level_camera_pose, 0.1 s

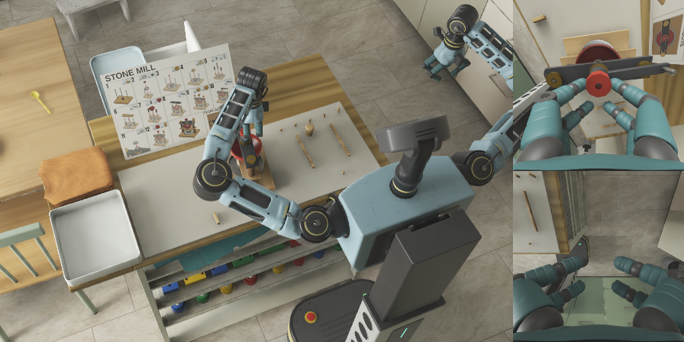R 571 1351 1244, 0 100 0, 92 0 38, 34, tips 19 -25 109, 19 25 110, -19 25 109, -19 -26 110. L -7 1424 1087, 0 100 0, -11 0 99, 27, tips 19 22 131, 19 -22 131, -19 -15 129, -19 15 129. Base. Camera 1649, 0 83 55, 100 -1 0
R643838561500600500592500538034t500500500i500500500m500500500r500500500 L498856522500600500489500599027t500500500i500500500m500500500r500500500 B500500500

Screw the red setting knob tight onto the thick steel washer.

Rt500499500 L497856519500600500550500587012t500491497i500513496m500505498r500495498
